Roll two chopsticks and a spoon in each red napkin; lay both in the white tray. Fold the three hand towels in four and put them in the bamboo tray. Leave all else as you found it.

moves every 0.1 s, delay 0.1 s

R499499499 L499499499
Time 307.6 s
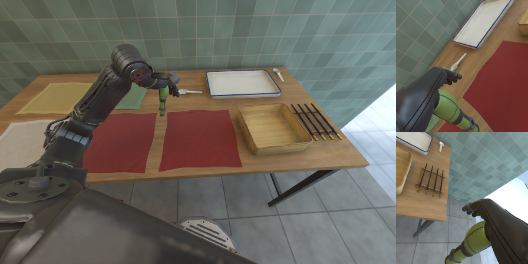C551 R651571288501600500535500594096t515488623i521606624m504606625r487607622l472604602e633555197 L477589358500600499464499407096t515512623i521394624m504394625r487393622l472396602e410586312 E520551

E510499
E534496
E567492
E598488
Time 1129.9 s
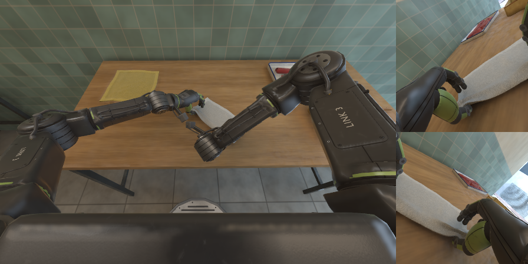C557 R537630329522594526566466566035t515522624i523572625m506572625r490541563l478540558e568551315 L503627366527594522433534434035t515478624i524428625m506428625r490460564l479461558e409579299 E500557

R500498499498500503500r500500502l501500501 L500498499497500503500r500500502
R501498498497500503500 L500497499498500502500
R501498498497500503500r500499501 L500498498498500502500
Rl500499501 L500499498498500502500
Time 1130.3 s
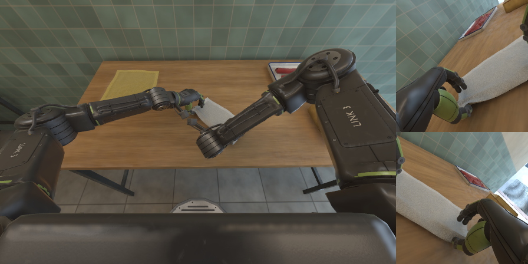C557 R537629329518596523568471568034t515522624i524571625m506572625r490541566l479540559e571549315 L503627365523596518432529433035t515478624i524429625m506428625r490460566l478461559e410575301 E500557

hold
hold
hold
R500498499 L501497499
R500493498498499501500 L501492497499499502500
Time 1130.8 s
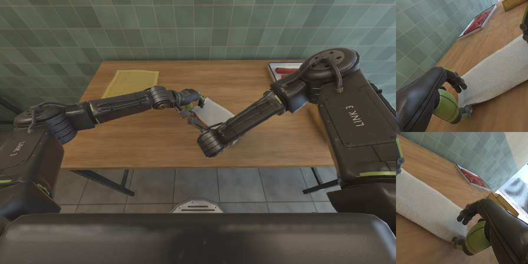C557 R537629329517596522568473568034t515522624i524571625m506572625r490540566l479539560e572549315 L502627365522596517432527432035t515478624i524429625m506428625r490460566l478461559e411574302 E500557

R501487498496499503500 L501487496497498503500
R503485498496498504500 L501485495496498503500
R503485499496497504500 L500485496496497503500
R505485503496495503500e519481494 L500485497496495503500
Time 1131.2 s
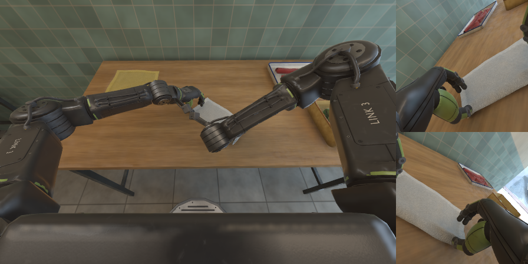C557 R538624328512598517567479571034t515522624i524571625m506572625r490540566l479539560e576545314 L502622364517598513433521429035t515478624i524429625m506428625r490460566l478461559e411571303 E500557

R508485506497494503500e522479492 L500485498496494502500
R512486508497492503500 L500486498496492502500
R515486510497490503500 L500485498496490502500
R517486512497488503500 L500486498496489502500
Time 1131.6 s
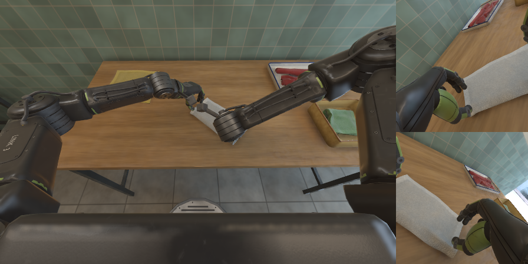C557 R541619331505599513560486579034t515522624i524571625m506572625r490540566l479539560e586537310 L502616363513599508440515421035t515478624i524429625m506428625r490460566l478461559e412568305 E500557

R517487513497488503500 L500487498496488502500
R515488513498488503500 L501488497496488501500
R512489514498488503500e531498478 L500489497496488501500
R509490513498488502500e528505480 L500490496496488501500e507491506
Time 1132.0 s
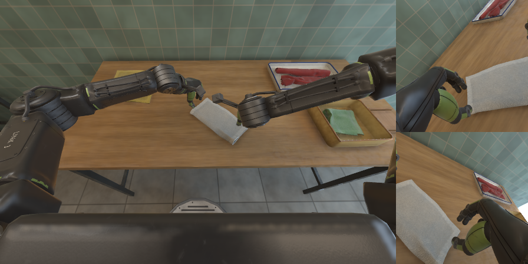C557 R547613337498599510545492589034t515522624i524571625m506572625r490540566l479539560e601531301 L502611362510599504455508411035t515478624i524429625m506428625r490460566l478461559e414566307 E500557

R507490512498488501500e523504482 L500491495497489500500e508492505
R507491512498488501500e516498485 L500491494498489500500
R506492512498488501500e514497486 L500492492498488500500
R505493512498488501500e512498488 L501492491498488500500
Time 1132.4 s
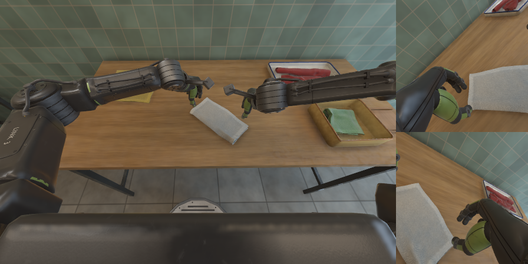C557 R551609344493600505525496597034t515522624i524571625m506572625r490540566l479539560e613531291 L502607359509600502475504403035t515478624i524429625m506428625r490460566l478461559e417563309 E500557

R505493512498489501500 L501493491497489500500
R504494511498489501500e510504491 L501494491498489499500
R502495510499489501500e509509493 L501496491498489499500
R501496510499490501500e505506496 L501496491499490499500
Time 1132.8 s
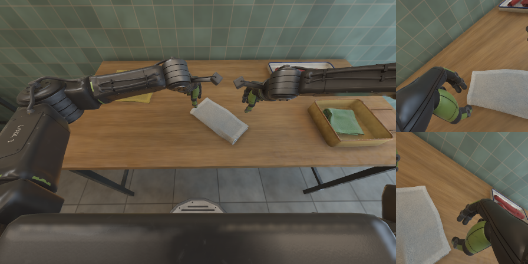C557 R552607348491600502511499599034t515522624i524571625m506572625r490540566l479539560e616531288 L502605356510600500490501401035t515478624i524429625m506428625r490460566l478461559e419562310 E500557

R501496509499491501500 L501496492499491499500
R500497505 L500498494499495500500
R499498501500498500500
R499499499 L499499499500500500500
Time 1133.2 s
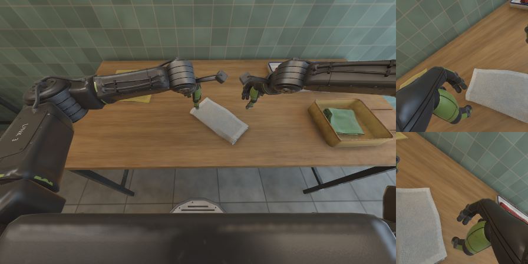C557 R553606352490599500500500600034t515522624i524571625m506572625r490540566l479539560e618533286 L503604353510599500500500400035t515478624i524429625m506428625r490460566l478461559e422562311 E500557

hold
L499499499
hold
R498499499
L498500498
hold
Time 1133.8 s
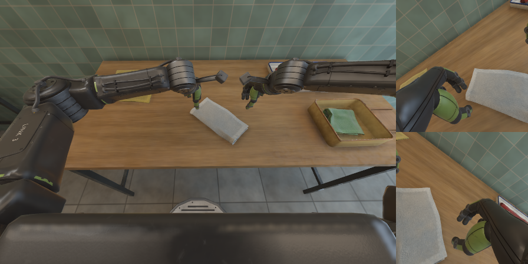C557 R553606352490599500500500600034t515522624i524571625m506572625r490540566l479539560e618533286 L503604353510599500500500400035t515478624i524429625m506428625r490460566l478461559e422562311 E500557

R499499498 L498499499
hold
hold
R498499503500497501500t500492500i500508500m500508500 L501499496500497499500t500508500i500492500m500492500
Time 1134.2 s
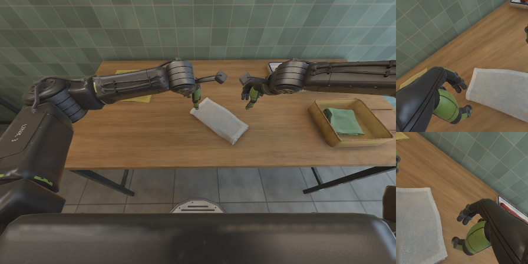C557 R553606351490599500500500600034t515522624i524571625m506572625r490540566l479539560e618533286 L502604353510599500500500400035t515478624i524429625m506428625r490460566l478461559e422562311 E500557

R496500507500494502500 L502500494500493497500
R495500508500492503500 L503501492501492496500
R495501508500491503500 L503501492501491497500m500499500
R495502508499491503500 L504502491501490497500
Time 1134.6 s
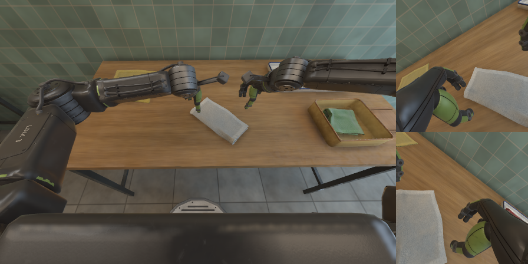C557 R551607355486599499488499599050t515515624i524579625m506580625r490540566l479539560e617534287 L504604351515599503512501401050t515486624i524421625m506420625r490460566l478461559e423565311 E500557

R494504508499490504500 L505503491501490496500
R493504508499489504500 L505504492501490496500
R492505507499489504500 L505505493501490497500e510505502
R491506506499489503500 L506506493501490497500
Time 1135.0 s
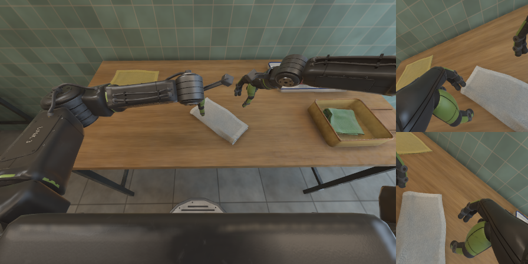C557 R549608359481598495475500597050t515514624i524579625m506580625r490540566l479539560e616535288 L506606348519598506525501403050t515486624i524421625m506421625r490460566l478461559e426567311 E500557

R491506504499489503500 L507506495501489496500
R491505503500489504500e495507507 L507507496501488497500
R491507501500488504500 L507507497501489497500
R490508500499488504500 L508508497502489497500
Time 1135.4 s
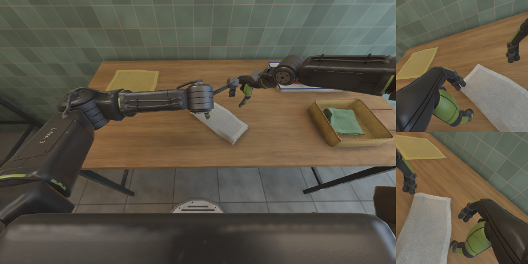C557 R545612361476597491457498590050t515514624i524579625m506580625r490540566l479539560e614539292 L510610346523597512543502410050t515486624i524421625m506421625r490460566l478461559e434572312 E500557

R489509499499488504500 L508510498502489498500
R489510498499489503500 L509511498502489498500
R489511498499489503500 L509511498502489498500
R488512499499489503500 L509512498502490498500
